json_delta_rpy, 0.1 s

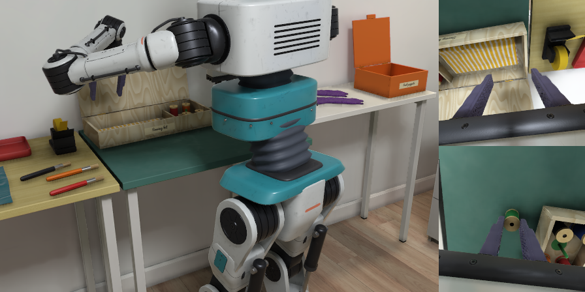R 513 -264 50, 9 -2 -100, 17 98 0, 31. L 584 185 180, 49 -8 -87, 17 98 0, 78. Base. Camera -813 889 580, 71 -60 -36, -65 -76 -2

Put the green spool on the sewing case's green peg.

{"right": {"position": {"x": 0.2, "y": 1.0, "z": 5.0}, "grip": 0.20}}
